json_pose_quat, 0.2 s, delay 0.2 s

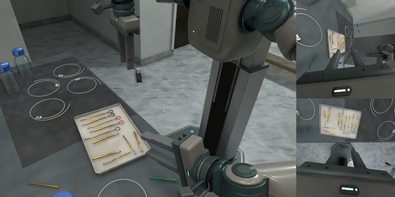R 467 -1 1054, -1 -1 -100, -1 -100 1, 47. L 544 301 970, 24 -91 -34, 9 -33 94, 44. Base. Camera 736 648 1425, -38 -70 -61, -88 48 0
{"right": {"position": [0.467, -0.001, 1.054], "rotation": [0.003, 1.000, -0.004, -0.004], "gripper": 0.047}, "left": {"position": [0.544, 0.301, 0.970], "rotation": [0.570, 0.812, 0.106, 0.073], "gripper": 0.044}, "base": [0.000, 0.000, 0.000]}

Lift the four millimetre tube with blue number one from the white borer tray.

{"right": {"position": [0.530, 0.022, 0.972], "rotation": [0.001, 1.000, -0.011, 0.000], "gripper": 0.016}, "left": {"position": [0.544, 0.301, 0.938], "gripper": 0.024}}
